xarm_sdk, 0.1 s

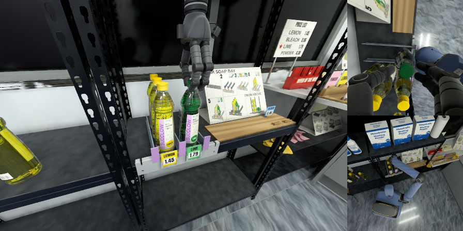R 537 60 261, -3 -2 -100, -85 -53 4, 50, tips 0 -37 176, 15 36 178, -15 35 178. Base. Head 14 29. Camera 142 20 350, 85 22 -48, 25 -97 0
arm.set_servo_cartesian([537.1, 59.7, 261.4, 177.9, 0.2, -57.9])
arm.set_gripper_position(278)
arm.move_thumb(0.0, -36.6, 176.2)
arm.move_index(15.2, 36.5, 177.5)
arm.move_middle(-15.2, 35.1, 177.9)
base.move(0.0, 0.0, 0.0)
head.move(14.3, 28.6)

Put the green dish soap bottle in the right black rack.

arm.set_servo_cartesian([534.9, 58.4, 286.7, 177.9, 0.1, -58.0])
arm.set_gripper_position(279)
arm.move_thumb(0.0, -36.7, 176.1)
arm.move_index(15.2, 36.0, 177.5)
arm.move_middle(-15.2, 35.1, 177.8)
base.move(0.0, 0.1, 0.0)
